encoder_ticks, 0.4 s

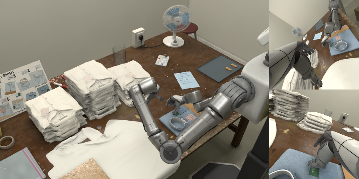R joints 27 8 -72 89 -15 -68 98, 521 139 43, 11 33 -94, 99 -9 8, 37, tips 13 14 134, 17 87 136, 7 47 80, -11 44 71. L joints 4 52 25 114 -94 94 126, 447 399 342, 23 7 -97, -39 92 -3, 104, tips 9 10 133, 25 -112 135, 6 -113 135, -11 -113 131. Torso joints 823. Base. Camera -369 1155 1373, 60 -47 -65, -61 -79 0
2359,2137,1224,3062,1880,1270,3167,37,13,14,134,17,87,136,7,47,80,-11,44,71,2092,2645,2337,3342,984,3123,3478,104,9,10,133,25,-112,135,6,-113,135,-11,-113,131,823,0,0,2048

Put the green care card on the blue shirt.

2368,2130,1238,3102,1893,1226,3141,38,12,14,134,17,87,136,7,47,80,-11,44,70,2092,2645,2337,3343,984,3123,3479,104,9,10,133,25,-112,135,6,-113,135,-11,-112,131,823,0,0,2048
